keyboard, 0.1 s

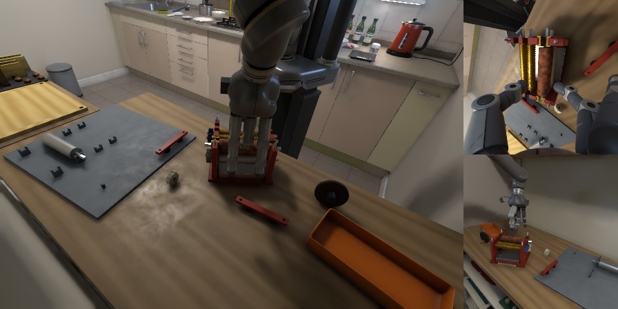R 54 300 460, -1 93 37, -1 37 -93, 51, tips 0 -38 175, 30 124 157, 0 36 178, -30 123 159. Base. Camera 480, 4 65 76, 100 -7 0

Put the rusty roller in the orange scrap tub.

> d1 f1
